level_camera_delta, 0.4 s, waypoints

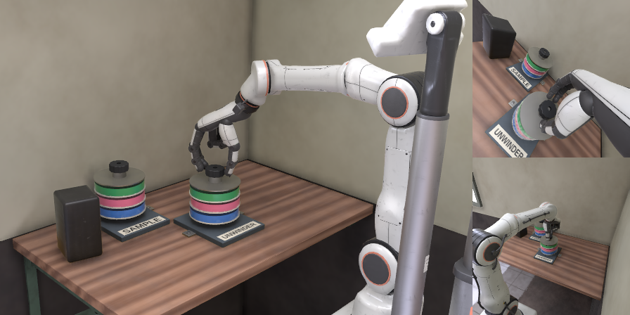R -42 585 1539, 1 100 2, -87 0 50, 60, tips 21 26 176, 34 107 178, 9 107 178, -14 57 94, -31 55 84. Base. Camera 757, 1 34 94, 100 -2 0

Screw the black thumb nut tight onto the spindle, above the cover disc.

R500500499499501500491t500505500i500495500m500495500r500500500l501501500 B500500500
